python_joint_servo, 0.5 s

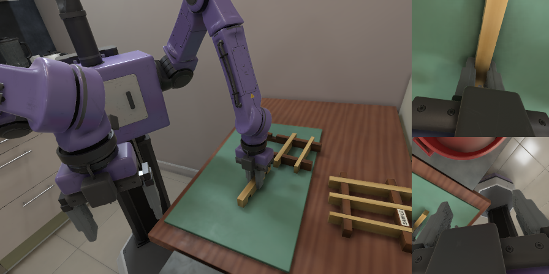R joints 133 12 51 79 111 91 -149, 536 -55 236, 0 1 -100, -21 -98 -1, 94. L joints 144 10 -5 121 -6 -27 -56, 420 298 29, 0 0 -100, -91 -41 0, 18. Torso joints 704. Base. Camera 835 -24 520, -78 35 -52, 48 87 -14
right.servo_j([2.314, 0.206, 0.889, 1.385, 1.929, 1.596, -2.595])
right.gripper.move(0.094)
left.servo_j([2.517, 0.167, -0.082, 2.105, -0.107, -0.472, -0.982])
left.gripper.move(0.018)
torso.move(0.704)
base.move(0.000, 0.000, 0.000)

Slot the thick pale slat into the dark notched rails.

right.servo_j([2.315, 0.208, 0.889, 1.389, 1.929, 1.593, -2.591])
left.servo_j([2.681, 0.163, -0.105, 2.146, -0.046, -0.610, -0.983])
left.gripper.move(0.000)
